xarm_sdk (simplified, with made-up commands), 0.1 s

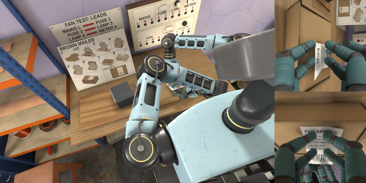R 458 -44 871, -41 4 -91, -1 -100 -4, 10, tips 18 -14 131, 19 12 131, -19 14 131, -19 -14 131. L 380 -33 892, 67 47 -57, 64 3 77, 16, tips 19 16 131, 19 -16 131, -19 -16 132, -19 16 131. Base. Camera -27 224 1559, 57 -6 -82, -28 -95 -12
right.set_servo_cartesian([458.5, -43.8, 870.9, -177.5, 24.5, 0.7])
right.set_gripper_position(80)
right.move_thumb(18.5, -14.3, 131.1)
right.move_index(18.6, 12.4, 130.8)
right.move_middle(-18.6, 14.3, 130.9)
right.move_ring(-18.6, -14.3, 131.0)
left.set_servo_cartesian([379.9, -32.8, 892.1, 126.5, -16.4, 113.3])
left.set_gripper_position(120)
left.move_thumb(18.9, 15.7, 130.6)
left.move_index(18.6, -16.2, 131.2)
left.move_middle(-18.6, -16.3, 131.5)
left.move_ring(-18.6, 16.4, 131.1)
base.move(0.0, 0.0, 0.0)

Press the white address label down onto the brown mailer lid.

right.set_servo_cartesian([458.1, -44.1, 862.1, -177.0, 25.1, 1.0])
right.set_gripper_position(175)
right.move_thumb(18.1, -13.7, 131.9)
right.move_index(18.6, 25.4, 134.8)
right.move_middle(-18.6, 14.2, 131.0)
right.move_ring(-18.6, -14.2, 131.1)
left.set_servo_cartesian([374.6, -33.5, 891.6, 126.8, -16.5, 113.1])
left.move_thumb(18.9, 15.3, 130.3)
left.move_index(18.6, -16.3, 131.1)
left.move_middle(-18.6, -15.1, 130.9)
left.move_ring(-18.6, 16.5, 131.0)
base.move(-0.1, -0.1, 0.0)
